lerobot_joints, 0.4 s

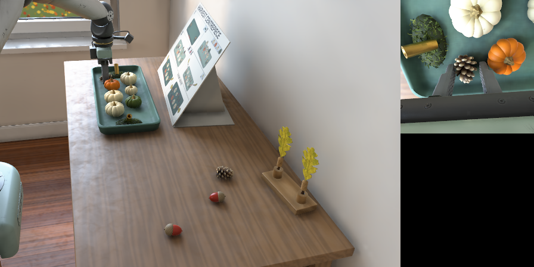R joints 22 55 -21 66 20 62 48, 594 -357 27, 0 0 -100, -100 3 0, 38. Torso joints 390. Camera -767 -252 635, 81 -28 -52, -29 -96 6
{"j1.pos": 21.6, "j2.pos": 55.2, "j3.pos": -21.3, "j4.pos": 66.3, "j5.pos": 19.9, "j6.pos": 61.8, "j7.pos": 47.8, "grip.pos": 35, "t1.pos": 390.3}

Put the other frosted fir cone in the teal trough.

{"j1.pos": 21.5, "j2.pos": 53.4, "j3.pos": -21.7, "j4.pos": 66.0, "j5.pos": 19.4, "j6.pos": 63.8, "j7.pos": 47.9, "grip.pos": 35, "t1.pos": 390.4}
